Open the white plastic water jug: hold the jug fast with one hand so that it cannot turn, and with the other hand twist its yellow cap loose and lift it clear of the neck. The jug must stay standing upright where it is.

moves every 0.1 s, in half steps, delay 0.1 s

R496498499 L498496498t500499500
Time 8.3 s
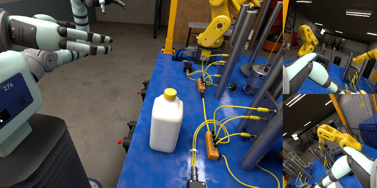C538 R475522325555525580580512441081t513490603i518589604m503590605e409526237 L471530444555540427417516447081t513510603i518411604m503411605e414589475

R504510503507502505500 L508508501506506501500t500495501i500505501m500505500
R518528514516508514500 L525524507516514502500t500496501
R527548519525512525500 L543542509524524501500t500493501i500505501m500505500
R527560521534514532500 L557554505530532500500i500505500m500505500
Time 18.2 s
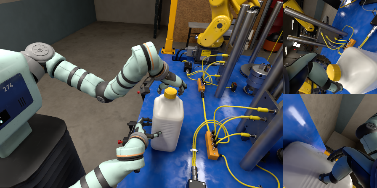C538 R514621353579534550446500584046t513510604i518566605m504572605e432614275 L528587367505590542401500512062t513498604i517424605m504423605e464598382

L493498507498604502500
L493498507498604502500
L495498507498604502500
L497496506498604502500
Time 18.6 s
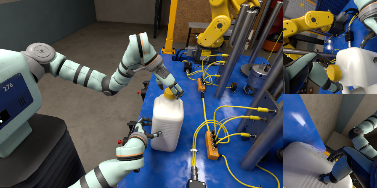C538 R514621353579534550446500584047t513509605i518565605m504572605e432614275 L528587368533590528438499578062t513498604i517424605m504424605e465603400

L497496508498604502500
L497496508498604502500e514466514
L499496508498604502500
L500496504498604500500t500498500i500502500m500502500e523426521
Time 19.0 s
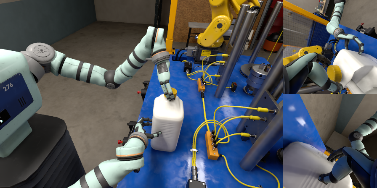C538 R514621353579534550446500584047t513509605i518565605m504572605e432614275 L528587368541591492522499598062t513498604i517424605m504424605e468595408

L500496504498586500500t500495500i500505500m500505500e522418528
L499496506498564500500t500495500m500505500
L499496506498538500500t500495500i500505500m500505500
Lt500495500i500505500m500505500e504476500
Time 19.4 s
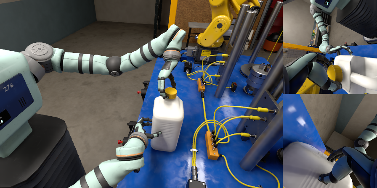C538 R514621353579534550446500584047t513509605i518565605m504572605e432614275 L528587368532591473565500576053t513494604i517428605m504428605e471583411

L498496502500502500500t499500500i500505500m500505500
Lt499501500i500505500m500505500
Li500505500m500505500
Li500505500m500505500
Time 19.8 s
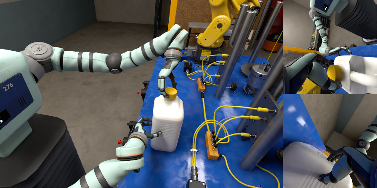C538 R514621353579534550446500584047t513509605i518565605m504571605e432614275 L528587368531591472567500574047t513493604i517434605m504434605e471580412

Li500505500m500505500
Lt500499500i500501500m499500500
Lt501488499i500507498m500502499
Lt502474496i500515496m500507498
Lt503463491i500523493m500512496
L496496500500498500500t502465491
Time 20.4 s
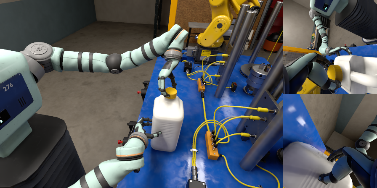C538 R514621353579534550446500584047t513509605i518565605m504572605e432614275 L528587368531591472567500574041t513490604i518437605m504437605e471580412

Rt498508499 L496496499500482500500t502464490i499524493m500514496
L496498499500460500500
L496498499500434500500
L496498497500414500500e482564516
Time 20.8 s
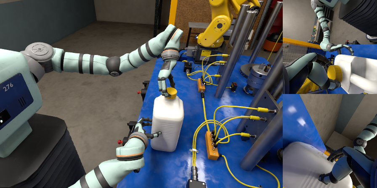C538 R514621353579534550446500584046t513509604i518565605m504572605e432614275 L528587368538591483543499590040t511491605i519439605m503438605e469588415

L498496496500404500500
L498496496500402498500e485538510
L498496498500402498500
L498496498498402500500t506464490e499504492
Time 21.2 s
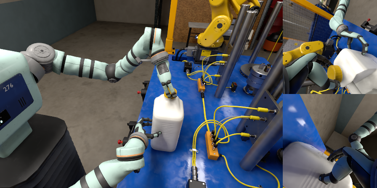C538 R514621353579534551446500584046t512510604i518565605m504572605e432614275 L528587367540591513471499596040t511490604i519438605m503437605e466596418

L498496500500402500500
L498496500500402500500e512484464
L498498500502400500500
Rt501507500 L498498500502402500500
